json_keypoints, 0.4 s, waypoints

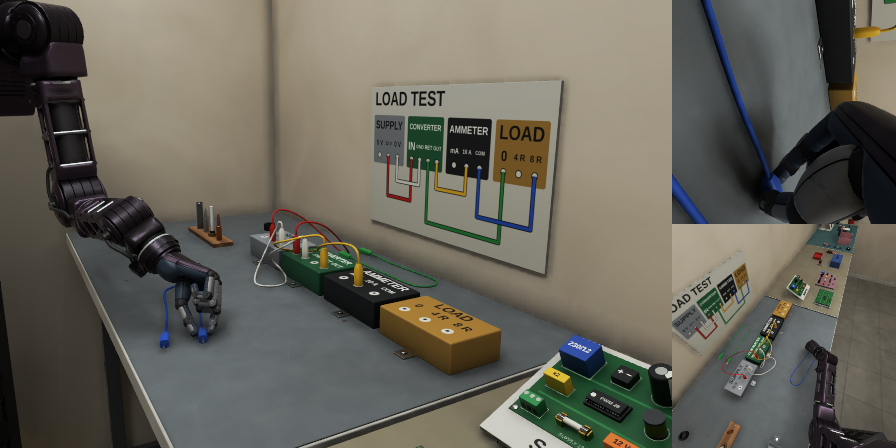R -93 -567 12, -51 -37 -78, 59 -81 0, 1, tips 13 30 104, 13 49 105, 5 37 56, -8 34 51, -17 33 46. Base. Camera -749 -1009 337, 92 33 -21, 34 -94 0
{"arm": {"points": [-32.5, -522.2, 105.3, -99.6, -558.8, 12.2, -87.3, -575.5, 12.2], "thumb": [12.7, 29.8, 104.2], "index": [13.1, 49.4, 105.5], "middle": [5.3, 36.9, 56.3], "ring": [-8.0, 33.9, 50.7], "little": [-17.4, 32.9, 45.7]}, "base": [0.0, 0.0, 0.000]}

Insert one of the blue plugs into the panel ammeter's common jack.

{"arm": {"points": [-32.5, -522.3, 155.4, -99.4, -559.1, 62.2, -87.5, -575.2, 62.2], "thumb": [14.6, 44.5, 98.8], "index": [16.1, 34.5, 99.7], "middle": [5.4, 36.9, 53.9], "ring": [-8.0, 33.9, 49.1], "little": [-17.5, 33.9, 43.3]}, "base": [-0.2, -0.3, 0.000]}
